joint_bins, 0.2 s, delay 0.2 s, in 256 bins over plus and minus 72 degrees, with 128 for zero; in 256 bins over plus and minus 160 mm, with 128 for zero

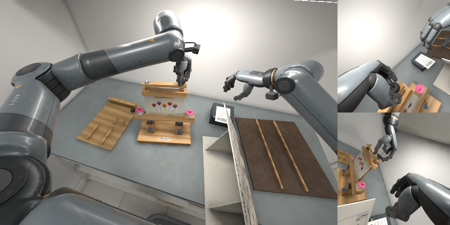R joints 41 51 -31 108 73 -57 -5, 624 -95 297, 15 21 -97, 58 77 26, 34, tips 17 22 123, 26 72 125, 6 73 125, -15 72 121. L joints 65 58 -53 109 67 -81 54, 606 111 328, -19 -4 -98, -97 16 18, 33, tips 17 -22 123, 26 -72 125, 6 -71 125, -13 -40 65. Torso joints 693. Base. Head 17 49. Camera 124 23 685, 63 19 -75, 29 -96 0

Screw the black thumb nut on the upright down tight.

128 128 128 128 128 128 128 91 128 128 128 128 128 128 128 128 128 128 128 128 129 126 127 127 128 125 132 54 128 134 128 128 126 128 128 130 128 128 128 128 128 128 128 128 128 128
